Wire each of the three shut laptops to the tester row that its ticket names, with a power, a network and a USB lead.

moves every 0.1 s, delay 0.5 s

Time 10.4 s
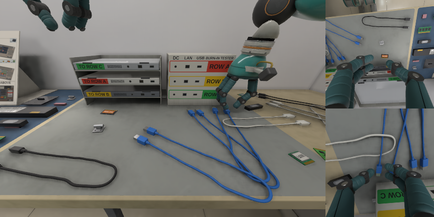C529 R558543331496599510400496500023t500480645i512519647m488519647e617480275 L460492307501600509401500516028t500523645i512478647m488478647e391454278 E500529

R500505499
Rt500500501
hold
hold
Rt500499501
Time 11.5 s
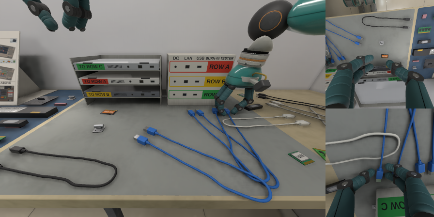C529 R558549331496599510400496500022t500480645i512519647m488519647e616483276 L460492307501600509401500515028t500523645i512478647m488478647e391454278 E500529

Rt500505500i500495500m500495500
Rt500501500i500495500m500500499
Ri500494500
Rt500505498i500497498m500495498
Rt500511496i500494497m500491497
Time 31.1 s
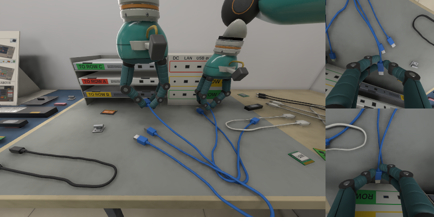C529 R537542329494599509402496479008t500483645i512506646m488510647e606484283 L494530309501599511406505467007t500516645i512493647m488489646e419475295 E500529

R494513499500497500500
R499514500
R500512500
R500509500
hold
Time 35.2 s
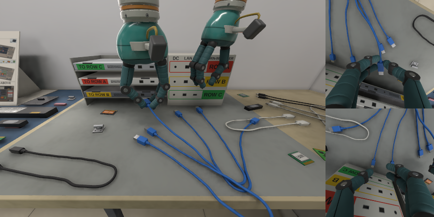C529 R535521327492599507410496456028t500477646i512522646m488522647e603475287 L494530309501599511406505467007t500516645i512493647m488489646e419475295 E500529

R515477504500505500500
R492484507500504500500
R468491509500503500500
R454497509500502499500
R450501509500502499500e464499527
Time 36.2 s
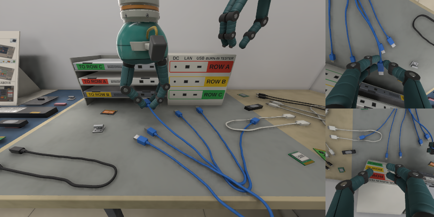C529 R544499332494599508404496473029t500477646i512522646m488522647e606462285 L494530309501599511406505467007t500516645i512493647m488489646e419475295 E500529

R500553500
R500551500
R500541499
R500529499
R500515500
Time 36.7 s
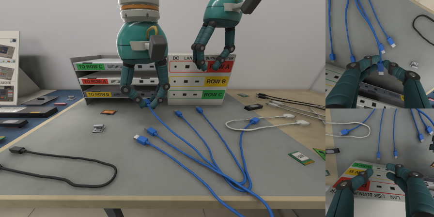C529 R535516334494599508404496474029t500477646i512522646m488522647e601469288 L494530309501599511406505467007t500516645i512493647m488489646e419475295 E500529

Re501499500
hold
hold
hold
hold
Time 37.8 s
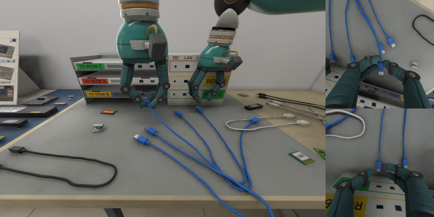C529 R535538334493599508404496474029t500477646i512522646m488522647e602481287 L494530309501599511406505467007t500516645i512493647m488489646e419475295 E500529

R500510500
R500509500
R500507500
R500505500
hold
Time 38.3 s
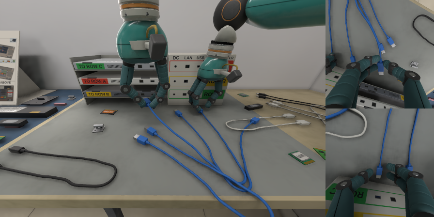C529 R536545333493599508406496466029t500477646i512522646m488522647e602484286 L494530309501599511406505467007t500516645i512493647m488489646e419475295 E500529

hold
Rt500504500i500496500m500496500
Rt500505500m500495500
Ri500495500m500495500
R499504499t500505500i500495500m500495500
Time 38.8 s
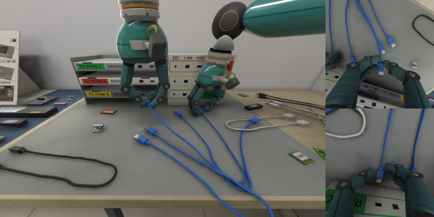C529 R536549333493599508406496467028t500477645i512522646m488522647e602486286 L494530309501599511406505467007t500516645i512493647m488489646e419475295 E500529

Rt500505500i500495500m500495500
Rt500505500i500495500m500495500
Rt500505500i500495500m500495500
Rt500505500i500495500m500495500
Rt500505500i500495500m500495500
Rt500501500i500495500m500499500
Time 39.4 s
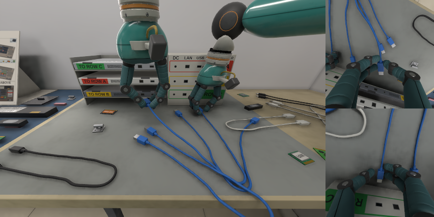C529 R536549333493599508406497467020t500480645i512518646m488517647e602486286 L494530309501599511406505467007t500516645i512493647m488489646e419475295 E500529

Ri500495500
Rt500502499i500499499m500498499
Rt500508498i500496498m500494498
Rt500513495i500493496m500491496
R499504499t500516494i500490496m500488496
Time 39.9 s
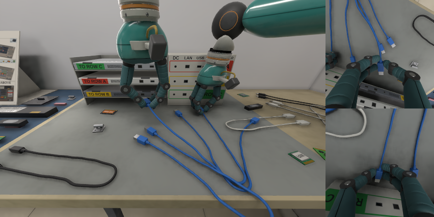C529 R536549333493599508406497467011t500484646i512511647m488511647e602486286 L494530309501599511406505467007t500516645i512493647m488489646e419475295 E500529

hold
hold
R499497499m500489495
R499490499 L500500501
R499482499 L501497504500501500500
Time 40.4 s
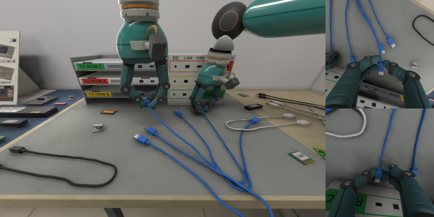C529 R536549333493599508406496467009t500484646i512509646m488510647e602486286 L494530309501599511406505467007t500516645i512493647m488489646e419475295 E500529

R500476498500502500500 L503494508500503500500
R499468497500505500500 L507489516500508500500
R499462495500508500500 L510484524500512500500
R499458494500507500500 L511478526500513500500
R499456492499505500500e502476501 L510474523501512500500
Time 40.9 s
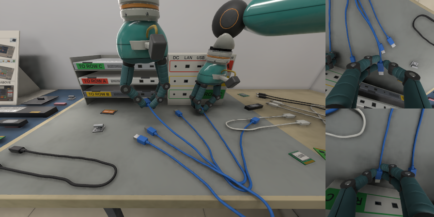C529 R536547333493599508406496466007t500485645i512509647m488510647e602485286 L494530309501599511406505467007t500516645i512493647m488489646e419475295 E500529

R500456492e501475501 L507471517501511500500
R499457491 L504469511500510500500
R497459487500499500500 L501467501500507500500
R494460483500497500500 L497466490500504500500
R492462478500496500500 L493465481e491479496
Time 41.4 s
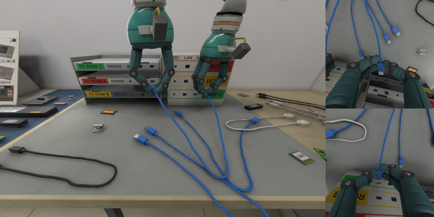C529 R536529331493599509403496475007t500485645i512509647m488510647e603477286 L498523318503599510402505482007t500516645i512493647m488489646e424471297 E500529

R490464476500495500500 L490464477e489478495
R489466478499493500500e495478501 L489465474500498500500e488479494
R487468481499491500500e493472500 L487468473500496500500t500491496e487479493
R485469484500489500500e490474501 L486469472500493500500e484470489
R485471487500487500500e488476501 L485470472499492500500t500491497e484470488
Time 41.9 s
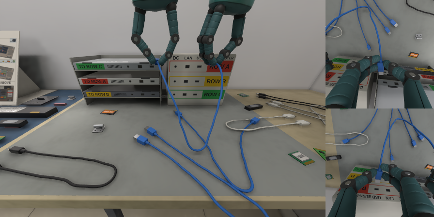C529 R534506324493599509403496475007t500485645i512509647m488510647e603466286 L500506321504599510400505497007t500516645i512493647m488489646e426462297 E500529

R487477491499489500500e490478500 L487476477499493500500e488479490
R490483494499492500500e492484500 L490484484499494500500t500490497i500509496m500508497
R495492498t500511495i500492496m500490496 L495492492t500491497i500508497m500507498
R499498500500498500500t500509496i500493497m500492496
hold
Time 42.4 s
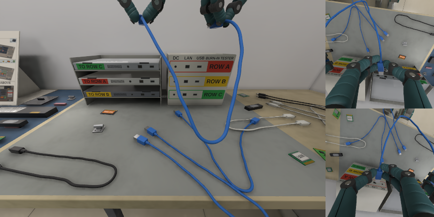C529 R528488313492599508408496461007t500485645i512509647m488510647e600453287 L493488307504599511400505492007t500516645i512493647m488489646e419449293 E500529

R500500500 Lm500508497
Rm500492497
L500500500
hold
hold
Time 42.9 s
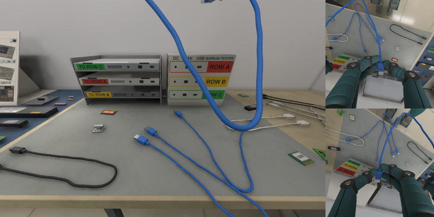C529 R524481310492599506413496450008t500485645i512509646m488511647e597447287 L489480300503599511402505483007t500516645i512493647m488489647e415443290 E500529

hold
hold
hold
hold
hold
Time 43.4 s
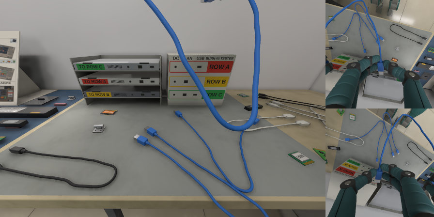C529 R524481310492599506414496450008t500485645i512509646m488511647e597447287 L489480300503599511401505483007t500516645i512493647m488489647e415443290 E500529

hold
hold
B500501500
B500506500
B500513500
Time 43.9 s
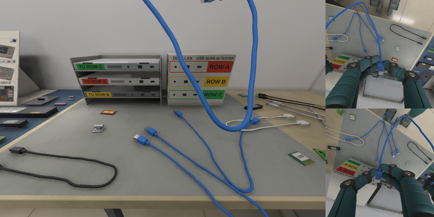C529 R524481310492599506414496450008t500485645i512509646m488511647e597447287 L489480300503599511401505484007t500516645i512493647m488489647e415443290 E500529

B500520500
B500525500
B501530500
B501533500
B501534500
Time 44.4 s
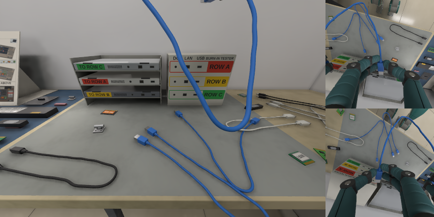C529 R524481310491599506414495450008t500485645i512509646m488511647e596447287 L489480300503599511401505483007t500516645i512493647m488489647e415443290 E500529

B500534500
B500532500
B500529500
B501524500
B501518500
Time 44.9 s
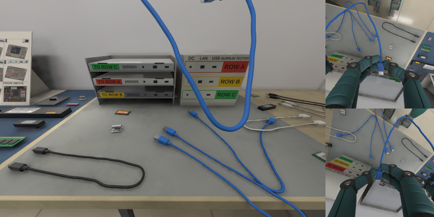C529 R524481310491599506414496450008t500485645i512509646m488511647e597447287 L489480300503599511401505483007t500516645i512493647m488489647e415443290 E500529

B500511500
hold
hold
hold
hold
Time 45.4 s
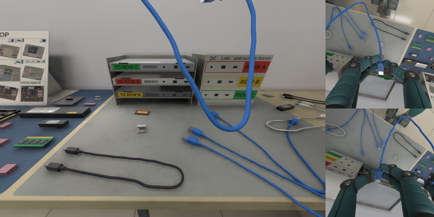C529 R524481310492599506414496450008t500485645i512509646m488511647e597447287 L489480300503599511401505484007t500516645i512493647m488489647e415443290 E500529

hold
hold
hold
hold
hold
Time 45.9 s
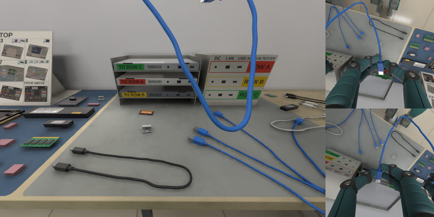C529 R524481310491599506414496450008t500485645i512509646m488511647e597447287 L489480300503599511401505484007t500516645i512493647m488489647e415443290 E500529

hold
hold
R482506500500501500500 L484506498500499500500
R463512501500503500500 L467512497500498500500
R453515501500504500500 L458515497500498500500
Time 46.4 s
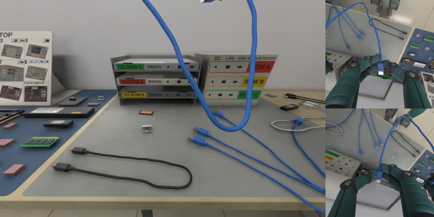C529 R524481310492599506414496450008t500485645i512509646m488511647e597447287 L489480300503599511401505484007t500516645i512493647m488489647e415443290 E500529

R454515501500504500500 L458515497499498500500
R457515501500504500500 L461515496499498500500
R457514501501503500500e460502509 L462514496500498500500
R458516501501503500500e463501506 L462516498500497501500
R461519503500503501500 L465520499
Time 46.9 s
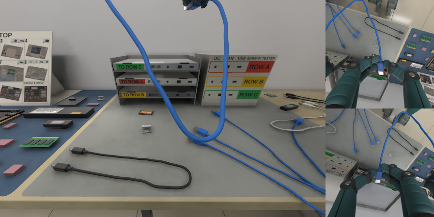C529 R511485310492599506412496453008t500485645i512509646m488511647e586448292 L478484299503599511402505481007t500516645i512493647m488489647e404446285 E500529

R471527507500502501500 L474528504
R481537510 L482536509500499500500
R487541513 L487541512
R490543513 L489542513e493516495
R491543513 L491543514e496516498
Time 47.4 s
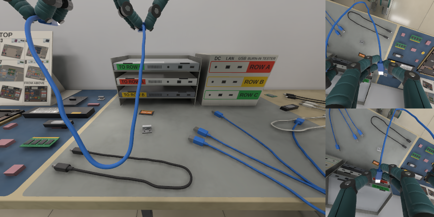C529 R488494311492599507409496458008t500485645i512509646m488511647e566450297 L457494298502599511403504477007t500516645i512493647m488489647e386451272 E500529

R491544513 L493544514t500490496i500509496m500509497
R492544513 L494544514t500488495i500510495m500510496
R493542513 L495543514t500487495i500511495m500511496
R493539512e490519499 L497540513
R494535510e490516499 L499535512
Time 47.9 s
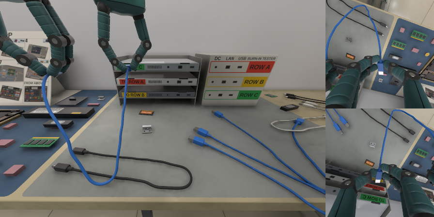C529 R481513317492599507409496459008t500485645i512509646m488511647e559460298 L451512303502599510403504476007t500516645i512493647m488489647e381458268 E500529

R495530508 L500531509t500489496i500510496m500509496
R496525506 L501526507t500491497i500508497m500508497
R498521503 L500521504
R499516501 L500516501
R500512500 L500512500
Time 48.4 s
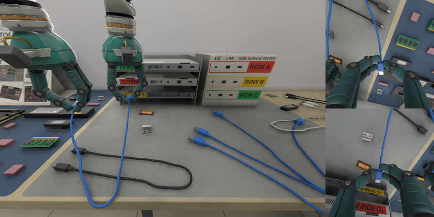C529 R477535324492599507409496459008t500485645i512509646m488511647e554472298 L448535311502599510403505476007t500515645i512494647m488489647e381469270 E500529

R500508500 L500508500
R500505500 L500505499
hold
L500500500500501500500
hold
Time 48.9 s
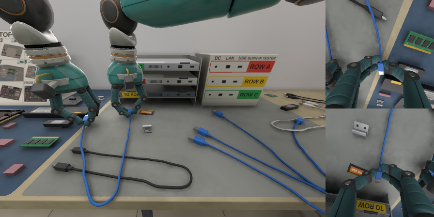C529 R475547326492599507409496459008t500485645i512509646m488511647e550479297 L448547313502599510403505476007t500516645i512494647m488489647e382476271 E500529

hold
Ri500494497 Li500508496
Rt500506498i500497498m500495498 Lt500494498i500503498m500504498
Rt500499499i500505499m500503499 Lt500500499i500494499m500497499
Rt500495500i500509500m500508500 Lt500504500i500488500m500492500
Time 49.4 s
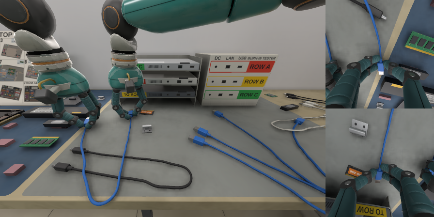C529 R475549326492599507409495459008t500485645i512509646m488511647e550481297 L448548313502599510403505477007t500516646i512494647m488489647e383477271 E500529

Rt500494501i500509501m500508500 Lt500505500i500488500m500492500
Rt500495501i500507501m500507500 Lm500493500
Rt500498500m500503500 Lt500502500i500496500m500497500
Ri500501500
hold
hold
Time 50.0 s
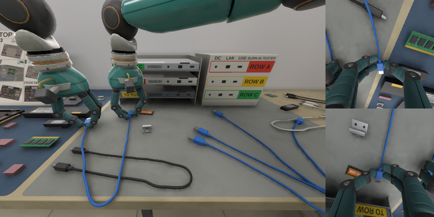C529 R475549326492599507409495459015t500483645i512514646m488515646e550481297 L448548313502599510403505477014t500518645i512487647m488485647e383477271 E500529

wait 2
R500499500 L500499500
R500494499 L500494499
R501488499 L500488499
R501484499 L500483499e499488500
R501479500 L500479499
R500468501 L500468500
R500458501e501474502 L500456501
R500451500 L501449502
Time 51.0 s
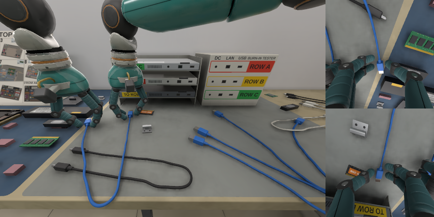C529 R476548326492599507409496459023t500480645i512519647m488520647e550480297 L448547313502599510403505477023t500521645i512481647m488480647e382477271 E500529

R502450500500501500500 L503448500500501500500
R511456497500502500500 L510451496500506501500
R523466492500503499500 L519455490499513502500
R536477488500504499500 L529460486499519502500
R545484485500505499500e545488498 L533464484500522503500e521483518
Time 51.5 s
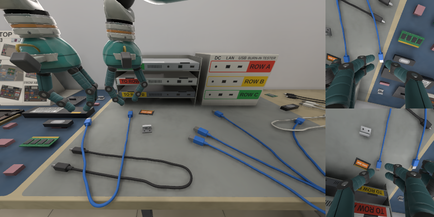C529 R476533326492599507409495459023t500480645i512519647m488520647e552472298 L448532313502599511403505477023t500521645i512481647m488480647e381469271 E500529

R550487484500506499500 L528471485500519503500
R549487483500506499500 L519480489500513502500
R548488483500506499500 L509490494500507500500
R548487484500506498500 L503497499
R549487484499506498500
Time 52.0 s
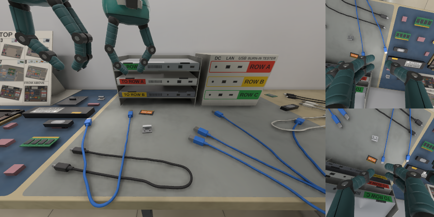C529 R485512323493599508407496463023t500480645i512519647m488520647e561461298 L456507309502599510400503494023t500521645i512481647m488480647e386459275 E500529

R549487483499506499500e544489479
R549488483499506499500 L500500500
R547487484500506499500
R538490487500505499500
R526493491500503499500
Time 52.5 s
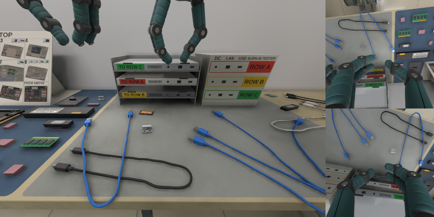C529 R511505314495599510404498474023t500480645i512519647m488520647e587456293 L464498304502599511401500516023t500521645i512481647m488480647e392454279 E500529

R513497496
hold
R500500500
hold
hold
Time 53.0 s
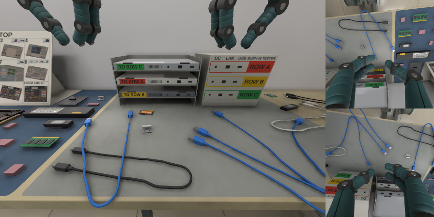C529 R536499305497599511401499484023t500480645i512519647m488520647e609452280 L464498304502599510401500515023t500521645i512481647m488480647e392454280 E500529

Rt500492503i500508502m500507502
Rt500474506i500525505m500525505
Rt500459504i500539503m500541503
Rt500455498i500546498m500543499
Ri500534495m500534495
Rt500482495
